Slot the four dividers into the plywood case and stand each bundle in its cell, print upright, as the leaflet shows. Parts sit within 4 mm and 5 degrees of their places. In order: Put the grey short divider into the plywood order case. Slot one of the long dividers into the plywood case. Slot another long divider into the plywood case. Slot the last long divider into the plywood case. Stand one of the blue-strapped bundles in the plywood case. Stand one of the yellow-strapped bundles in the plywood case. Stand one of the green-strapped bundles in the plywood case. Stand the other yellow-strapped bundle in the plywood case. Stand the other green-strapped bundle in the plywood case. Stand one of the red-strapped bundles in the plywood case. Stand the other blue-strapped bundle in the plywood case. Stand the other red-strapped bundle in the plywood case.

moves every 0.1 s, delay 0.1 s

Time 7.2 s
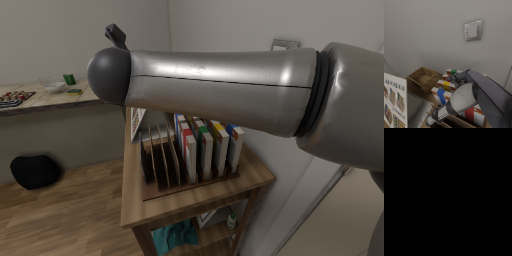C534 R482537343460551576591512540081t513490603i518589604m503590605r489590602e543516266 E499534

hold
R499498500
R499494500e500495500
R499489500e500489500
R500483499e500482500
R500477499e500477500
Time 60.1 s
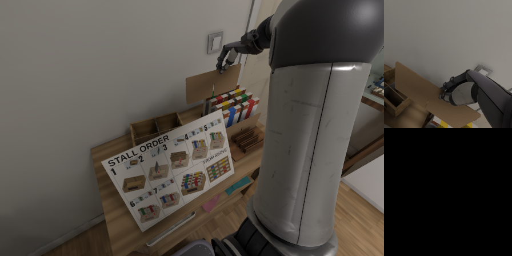C548 R522568376461591490458492590000t513534605i520545606m505545606r492536547e531514291 E471549

R438532496500502500500
R439533496500503500500
R440534495e470508500
R441535494500502500500
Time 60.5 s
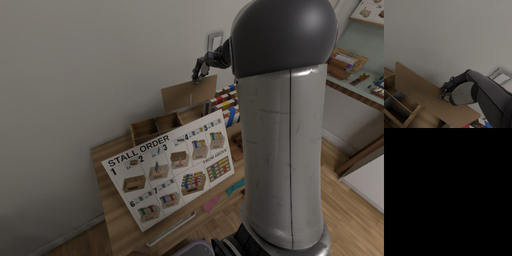C548 R502578375461591491460492591000t513534605i520545606m505545606r492536547e520515290 E471549

R442537493500502500500
R443538492
R445536491
R449534491500501500500e476514504
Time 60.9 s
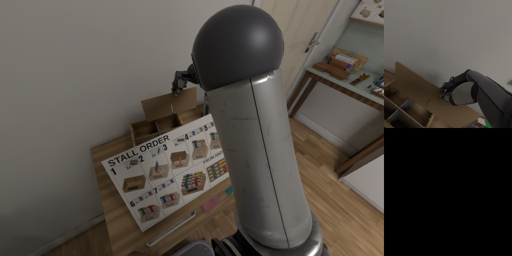C548 R482590374461591491463493592000t513534605i520545606m505545606r492536547e511518291 E471549

R459527492
R470520493
R483511495
hold
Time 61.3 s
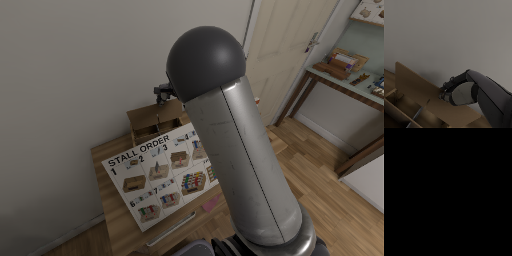C548 R467601371461592491463493593000t513534605i520545606m505545606r492536547e504522293 E471549

Rt502510496m499494497
hold
hold
hold
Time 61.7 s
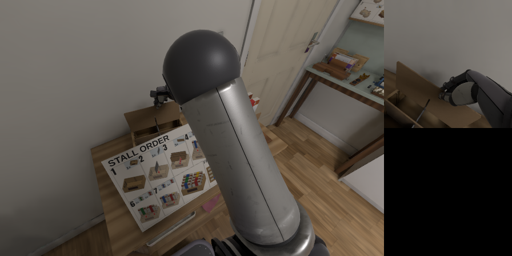C548 R465602371460591492463493593000t513534605i520545606m505545605r492536547e503523293 E471549

hold
hold
R501498499
hold
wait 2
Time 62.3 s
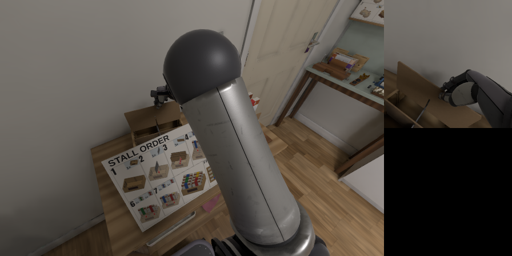C548 R466602371460591492463493593000t513534605i520545606m505544605r492536547e503523293 E471549

hold
R501502500501500502500
R502505501501500504500
R502507501501499506500
R502508502501499506500
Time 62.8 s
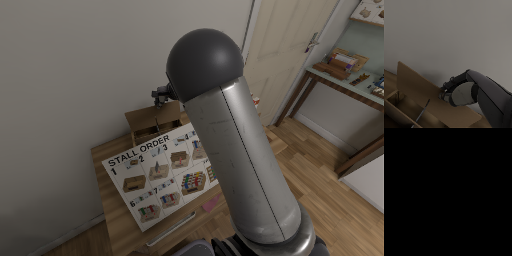C548 R466603371459591492464492593000t513534605i520545606m505544605r492536547e505523294 E471549

R501510500
R500513499
R500514499500500501500
R500513499
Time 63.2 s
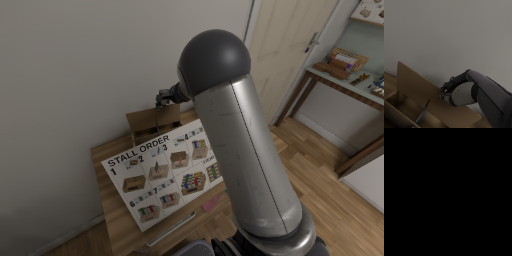C548 R466606371454589492463489592000t513534605i520545606m505544605r492536547e507524297 E471549

R500510499
R500508499
R501506499
R502506500
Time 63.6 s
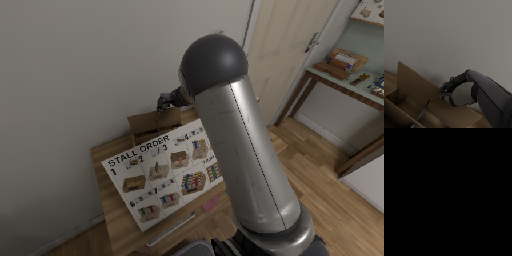C548 R467610372454588492463489592000t513533605i520545606m505544605r492536547e508526299 E471549

R502506500
R501507499
R498508498501500498500
R496509497501500497500
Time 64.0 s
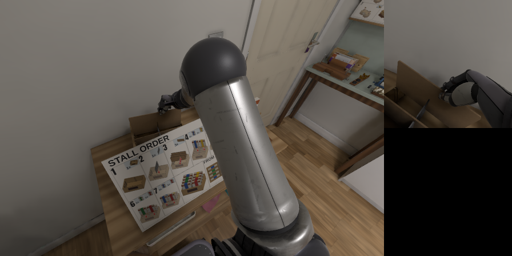C548 R467613372454588492463489592000t513534605i520545606m505544605r492536547e508528301 E471549

R496507497
R498504498
hold
hold
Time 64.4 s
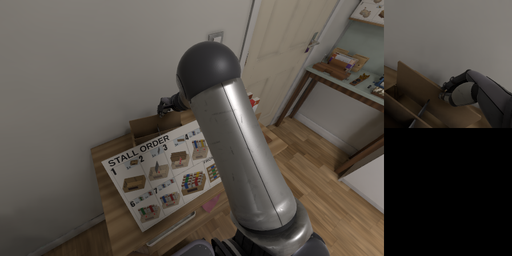C548 R467615371456590493463489592000t513534605i520545606m505544605r492536547e506529301 E471549

Rt501510497m500496498
hold
R498501498500500499500
R496505498500500496500
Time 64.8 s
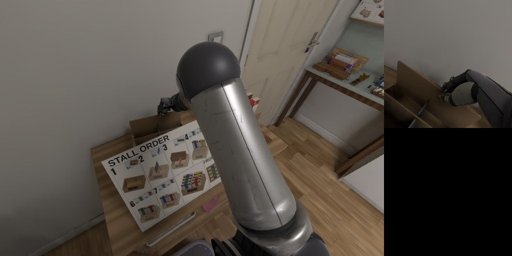C548 R467616371456590493463489592000t513533605i520545606m505544605r492536547e506529301 E471549

R495511497499500495500
R496515498498500495500
R498520499495500496500
R500525500492500496500
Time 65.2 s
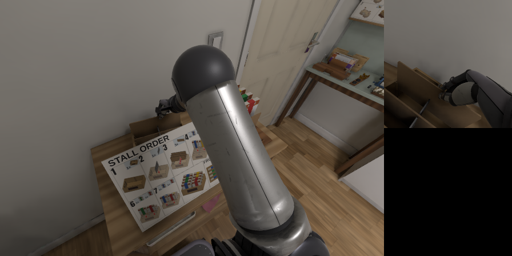C548 R466619371460591492463492592000t513533605i520545606m505545605r492536547e504530301 E471549

R500528501491500496500
R500529501491500496500
R500524500493500497500
R500518499
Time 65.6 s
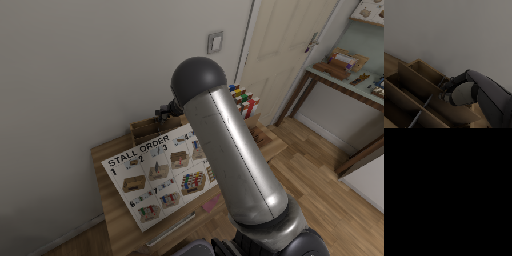C548 R466628371464592483462502593000t513533605i520545606m505545605r492536547e503536305 E471549

R499511498
hold
hold
R500499499
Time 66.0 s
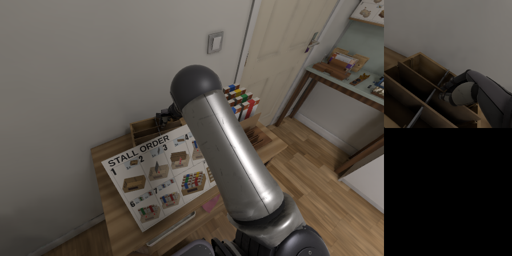C548 R466633371466592480462506592000t513533605i520545606m505545605r492536547e502540307 E471549

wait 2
Rt501508498i499496499m500496499
Rt500503499i500499499m500499499
Rt500499500i500501500m500501500
Rt500498500i500502500m500502500
Rt500497500i500503500m500503500
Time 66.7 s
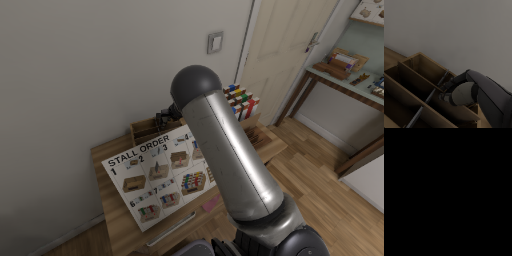C548 R466633371465592480462506592001t513532605i520545605m505546606r492536547e502540307 E471549

Rt500496500i500504500m500504500
Rt500494500i500506500m500506500r500499504
Rt500496500
Rt500498499r500499505
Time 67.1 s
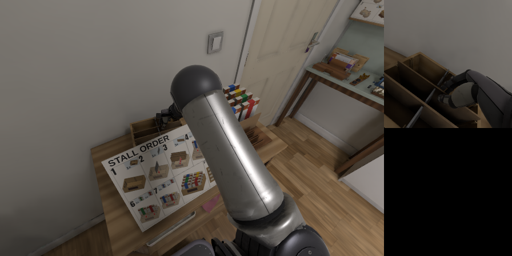C548 R466633371466592480462506592009t513528605i520550606m505550606r492535548e502540307 E471549

Rr500499504
Rr500499504
hold
R499498499e496500498
